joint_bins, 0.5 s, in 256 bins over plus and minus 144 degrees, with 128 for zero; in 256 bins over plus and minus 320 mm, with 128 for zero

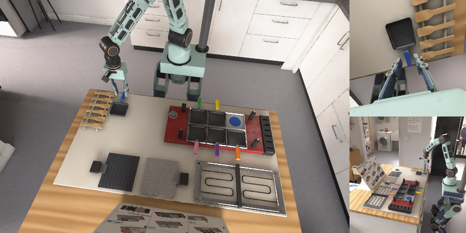R joints 21 18 -22 116 9 48 -49, 351 -271 71, 0 0 -100, 2 -100 0, 40. Torso joints 354. Base. Camera 1036 79 892, -57 -5 -82, -13 99 4

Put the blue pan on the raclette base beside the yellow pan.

129 129 128 128 129 127 127 73 128 128 128 128
